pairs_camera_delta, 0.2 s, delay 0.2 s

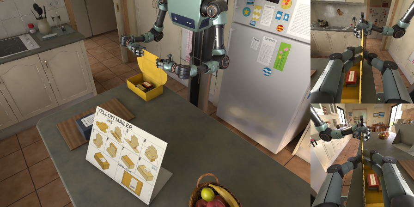R -86 -360 1562, 62 53 -57, -78 41 -47, 0, tips 0 -8 144, 12 6 146, -12 7 146. L 25 -278 1451, -62 -40 68, 78 -41 47, 0, tips 0 9 145, 12 -5 146, -12 -6 146. Base. Camera 942, -4 -78 -63

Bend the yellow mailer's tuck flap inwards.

R: position x=-9 y=+6 z=-3 rotation rx=+12.1 ry=+9.0 rz=-12.0 grip=+1 thumb thumb_x=+0 thumb_y=+22 thumb_z=-13 index index_x=+0 index_y=-16 index_z=-8 middle middle_x=+0 middle_y=-16 middle_z=-8 | L: position x=-9 y=+8 z=-4 rotation rx=+12.1 ry=+8.9 rz=-12.1 thumb thumb_x=+0 thumb_y=-21 thumb_z=-13 index index_x=+0 index_y=+17 index_z=-9 middle middle_x=+0 middle_y=+18 middle_z=-9 | base forward=+0 left=+0 turn_left=+0.0
